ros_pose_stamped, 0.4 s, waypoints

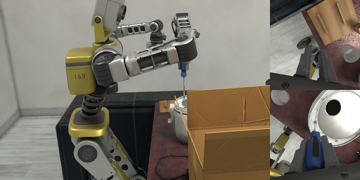R 377 46 323, 0 -1 -100, 74 -67 1, 24. L 290 390 243, -1 0 -100, 69 -73 0, 15. Base. Camera 128 -1618 817, 1 94 -33, 100 -4 -7
right_pose: {position: {x: 0.3771, y: 0.0462, z: 0.3228}, orientation: {x: 0.914, y: 0.405, z: -0.001, w: 0.004}}
right_gripper: {position: 0.0239}
left_pose: {position: {x: 0.2900, y: 0.3903, z: 0.2431}, orientation: {x: -0.929, y: -0.370, z: 0.003, w: 0.001}}
left_gripper: {position: 0.0145}
base: {forward: 0.0000, left: 0.0000, turn_left: 0.000}

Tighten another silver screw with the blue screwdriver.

right_pose: {position: {x: 0.3779, y: 0.0432, z: 0.3167}, orientation: {x: 0.983, y: 0.184, z: -0.001, w: -0.004}}
right_gripper: {position: 0.0000}
left_pose: {position: {x: 0.2903, y: 0.3905, z: 0.2429}, orientation: {x: -0.929, y: -0.370, z: 0.004, w: 0.001}}
